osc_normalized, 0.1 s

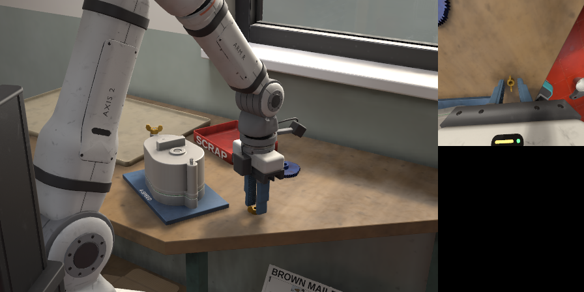R 404 -236 21, 0 0 -100, -76 -65 0, 28. Camera -571 -336 573, 90 16 -40, 18 -98 0

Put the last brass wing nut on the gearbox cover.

[-0.002, 0.003, -0.015, 0.000, 0.000, 0.000, 0.49]
